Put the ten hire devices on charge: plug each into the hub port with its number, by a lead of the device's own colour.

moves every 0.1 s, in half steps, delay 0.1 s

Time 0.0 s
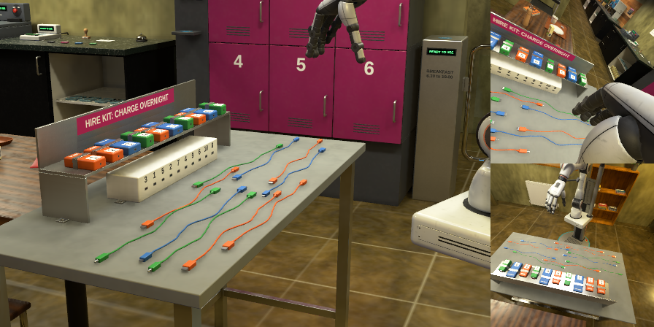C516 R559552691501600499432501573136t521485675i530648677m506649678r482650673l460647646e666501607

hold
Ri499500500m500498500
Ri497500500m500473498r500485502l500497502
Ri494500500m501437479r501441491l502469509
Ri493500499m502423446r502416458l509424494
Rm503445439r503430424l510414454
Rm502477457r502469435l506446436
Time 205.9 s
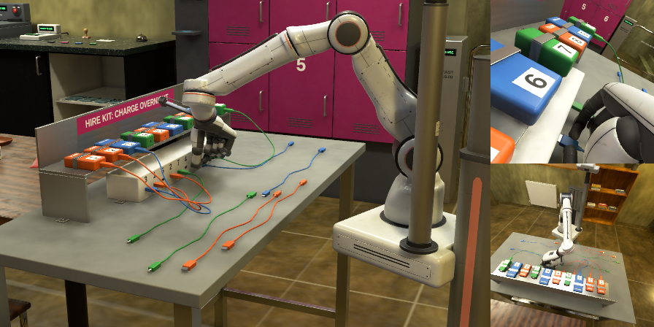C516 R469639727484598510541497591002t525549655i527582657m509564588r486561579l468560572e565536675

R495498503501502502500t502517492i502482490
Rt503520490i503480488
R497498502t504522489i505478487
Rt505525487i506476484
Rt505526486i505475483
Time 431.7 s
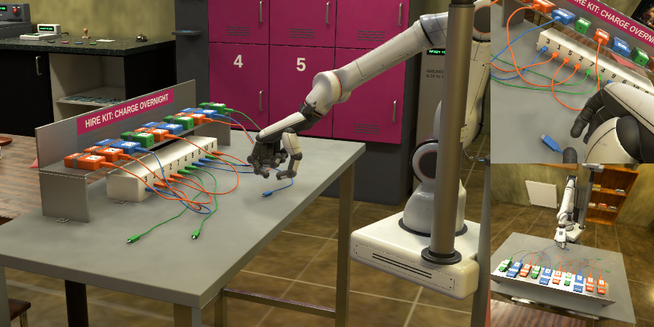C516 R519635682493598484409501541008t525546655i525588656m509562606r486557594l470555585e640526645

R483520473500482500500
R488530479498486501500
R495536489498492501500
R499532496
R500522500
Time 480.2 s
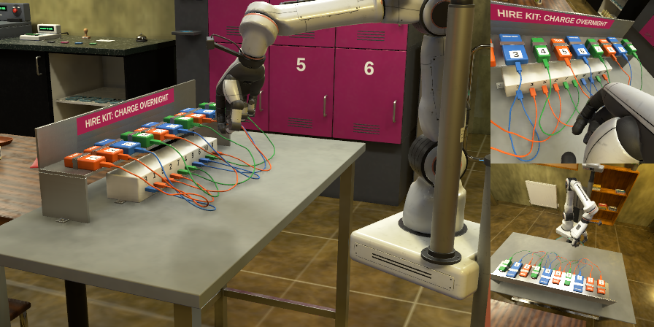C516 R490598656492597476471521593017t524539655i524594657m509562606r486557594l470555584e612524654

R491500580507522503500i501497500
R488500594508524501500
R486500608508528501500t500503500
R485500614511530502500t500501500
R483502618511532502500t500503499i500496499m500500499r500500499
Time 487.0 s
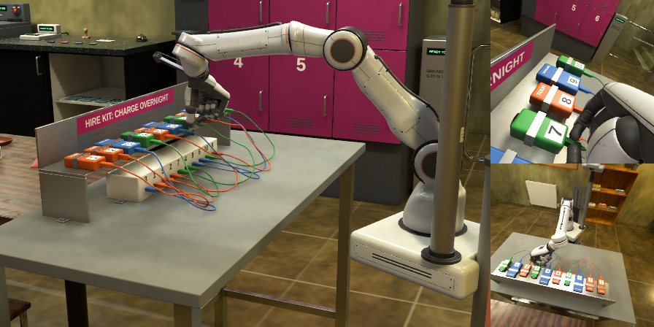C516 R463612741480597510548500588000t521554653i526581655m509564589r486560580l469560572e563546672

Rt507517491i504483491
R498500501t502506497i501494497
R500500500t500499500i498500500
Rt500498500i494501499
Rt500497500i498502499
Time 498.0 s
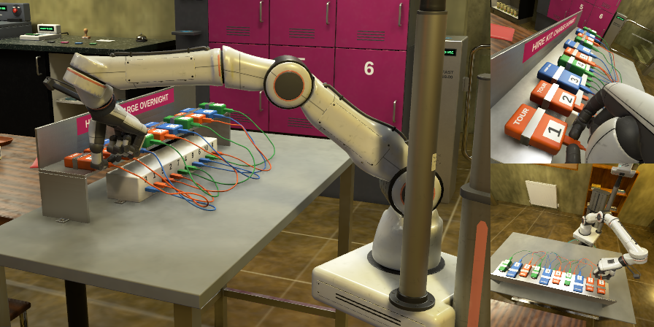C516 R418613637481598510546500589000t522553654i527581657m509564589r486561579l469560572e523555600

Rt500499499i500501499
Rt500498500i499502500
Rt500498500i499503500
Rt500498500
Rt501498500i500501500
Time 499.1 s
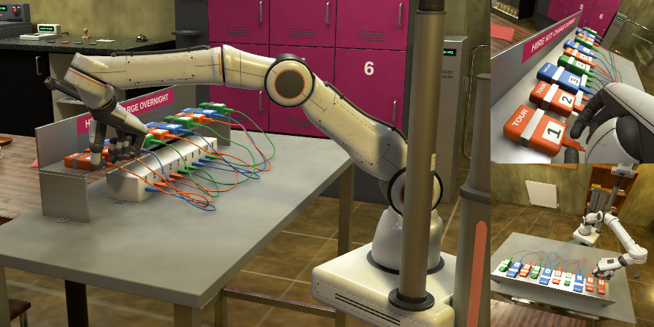C516 R418613637481598510546500589005t523548654i525585656m509563595r486558583l469558575e523554601

R508482497t501492501i499508500m500500503r500499506l500500504
R517464493499498498500t499486503i498513500m500500503r500498505l500500502
R541452481496494498500m500500503r499500503l500500502
R561452469495486496500t499493501m500500505r499500503l501500502
R571460462493476497500t500498499r500500502
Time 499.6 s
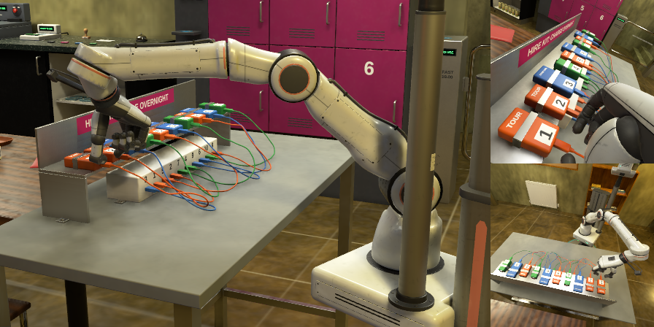C516 R422608635482598508544501590024t523535657i524598657m509562601r486557592l469556581e528550600

R572474456490470500500t500499498l501500502
R572482456487466499500l500499502
R578482455486462498500
R585484450486458498500
R592482443484454499500
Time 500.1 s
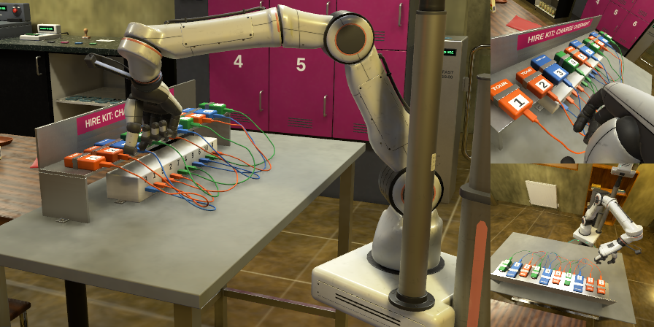C516 R441601623483598494516509598027t523533655i523600657m509562605r486557594l469556584e556530600

R597482439482448495500l501500500
R593482441483448493500
R582486450485456493500
R568488457488462494500
R556490465490468493500
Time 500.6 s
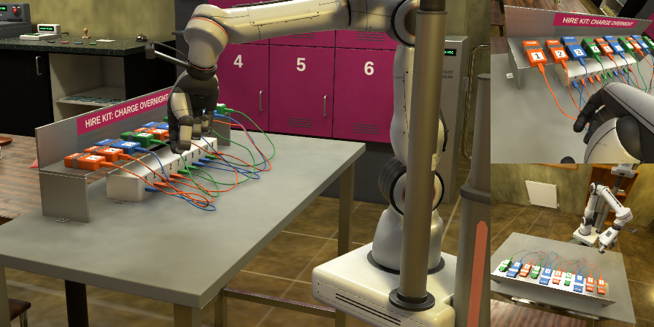C516 R466597606493596474472523593027t523533655i523600657m509562605r486557594l470555585e588523601

R539492475491478494500
R519496489495490496500
hold
hold
hold
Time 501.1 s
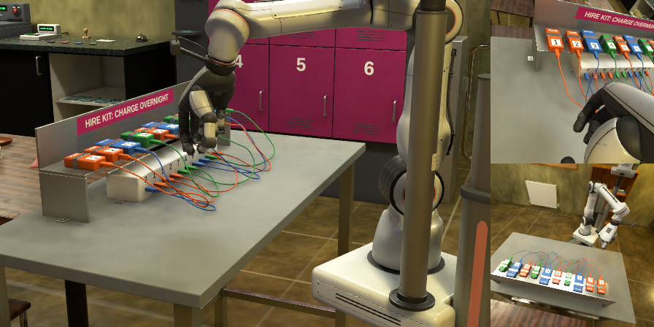C516 R475595600501595468458529586027t523533655i523600657m509562605r486557594l470555585e596523602

hold
hold
R500498503
hold
hold
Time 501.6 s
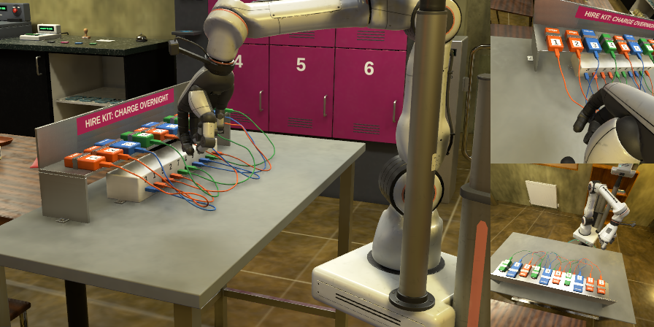C516 R475595600501595468458530586027t523533655i523600657m509562605r486557594l470555585e596523602

hold
hold
hold
hold
hold
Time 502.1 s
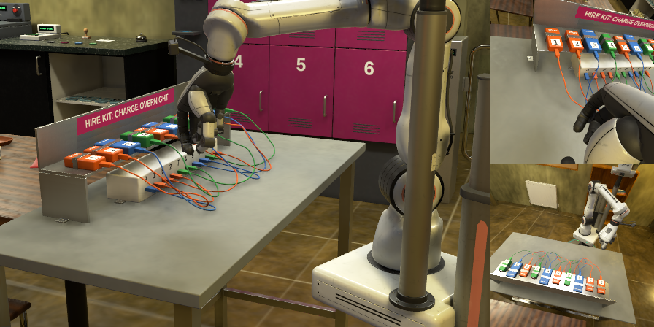C516 R474595600501595468458530586027t523533655i523600657m509562605r486557594l470555585e596523602

hold
hold
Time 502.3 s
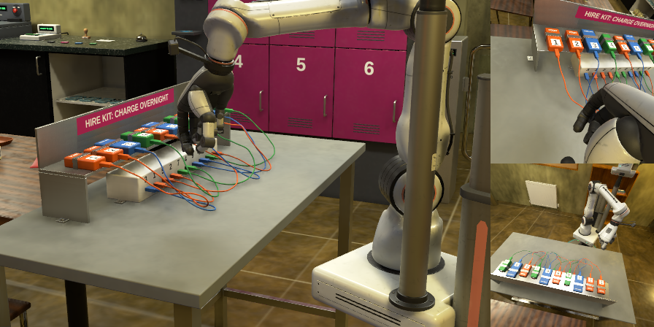C516 R474595600501595468458530586027t523533655i523600657m509562605r486557594l470555585e596523602

hold
R501500502
done
